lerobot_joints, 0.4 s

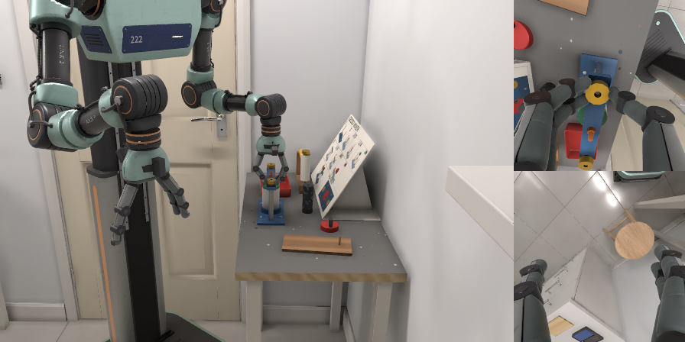R joints 18 20 97 21 -114 -88, 493 -347 293, 0 0 -100, 0 100 0, 126, tips 0 -75 146, 12 74 147, -12 74 147. L joints -21 5 115 5 -95 46, 305 259 153, 0 1 -100, -72 -69 0, 19, tips 0 18 145, 12 -18 146, -12 -19 147. Torso joints 932. Base. Camera 1135 -818 672, -60 73 -34, 77 64 0
{"right_j1.pos": 18.0, "right_j2.pos": 20.3, "right_j3.pos": 96.6, "right_j4.pos": 21.3, "right_j5.pos": -114.1, "right_j6.pos": -87.5, "right_grip.pos": 100, "right_thumb_x.pos": 0.0, "right_thumb_y.pos": -74.9, "right_thumb_z.pos": 145.6, "right_index_x.pos": 11.5, "right_index_y.pos": 73.6, "right_index_z.pos": 146.7, "right_middle_x.pos": -11.5, "right_middle_y.pos": 73.6, "right_middle_z.pos": 146.7, "left_j1.pos": -20.5, "left_j2.pos": 5.5, "left_j3.pos": 115.3, "left_j4.pos": 4.9, "left_j5.pos": -94.5, "left_j6.pos": 46.1, "left_grip.pos": 15, "left_thumb_x.pos": 0.0, "left_thumb_y.pos": 18.2, "left_thumb_z.pos": 145.3, "left_index_x.pos": 11.5, "left_index_y.pos": -17.5, "left_index_z.pos": 146.0, "left_middle_x.pos": -11.5, "left_middle_y.pos": -19.0, "left_middle_z.pos": 146.7, "t1.pos": 932.1, "forward.pos": 0.0, "left.pos": 0.0, "turn_left.pos": 0.0}

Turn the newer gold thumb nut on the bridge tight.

{"right_j1.pos": 18.0, "right_j2.pos": 20.3, "right_j3.pos": 96.5, "right_j4.pos": 21.2, "right_j5.pos": -114.1, "right_j6.pos": -87.5, "right_grip.pos": 100, "right_thumb_x.pos": 0.0, "right_thumb_y.pos": -74.9, "right_thumb_z.pos": 145.6, "right_index_x.pos": 11.5, "right_index_y.pos": 73.6, "right_index_z.pos": 146.8, "right_middle_x.pos": -11.5, "right_middle_y.pos": 73.6, "right_middle_z.pos": 146.8, "left_j1.pos": -20.7, "left_j2.pos": 6.3, "left_j3.pos": 115.4, "left_j4.pos": 5.8, "left_j5.pos": -94.3, "left_j6.pos": -6.0, "left_grip.pos": 3, "left_thumb_x.pos": 0.0, "left_thumb_y.pos": 4.6, "left_thumb_z.pos": 140.2, "left_index_x.pos": 11.5, "left_index_y.pos": -8.6, "left_index_z.pos": 143.1, "left_middle_x.pos": -11.5, "left_middle_y.pos": -8.3, "left_middle_z.pos": 143.5, "t1.pos": 932.2, "forward.pos": -0.1, "left.pos": -0.1, "turn_left.pos": 0.0}
